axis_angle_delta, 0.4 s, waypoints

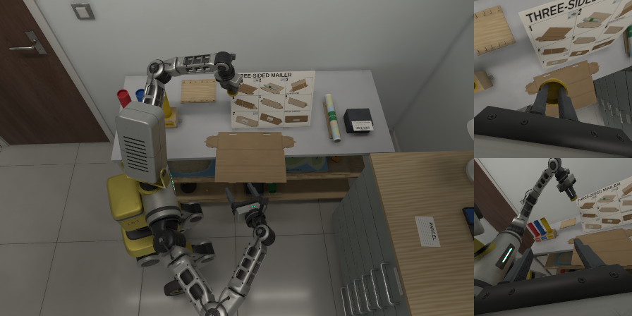R 338 -123 373, -9 97 -21, 97 4 -24, 80. L 473 362 328, 20 7 -98, 65 -75 8, 21. Base. Camera 174 -608 1508, 15 47 -87, 95 -32 0

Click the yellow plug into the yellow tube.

right position: 0.0 0.0 0.0; rotation: 1.00 -0.08 0.04 0.2
left position: 0.0 0.0 0.0; gripper: 2.4
base: -0.9 0.0 0.9
